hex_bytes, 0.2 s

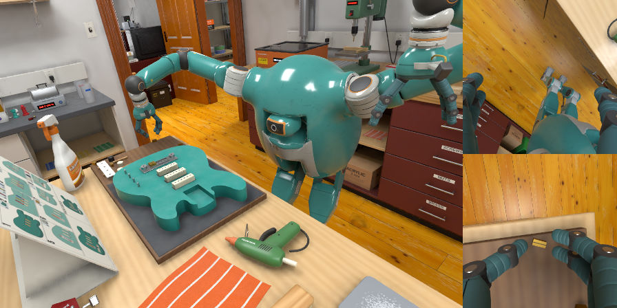R -403 473 1133, -3 97 26, 82 -13 56, 28, tips 0 -23 146, 12 22 146, -12 22 147. L 361 263 570, 0 100 0, -99 0 13, 126, tips 0 75 145, 12 -74 147, -12 -74 147. Base. Camera 1397, -5 48 88, 99 11 0

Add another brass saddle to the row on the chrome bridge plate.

7EA7FF87A7FD7FE80CC6E800800800800800800800800800800800800800800800000800800800800800800800800800800800800
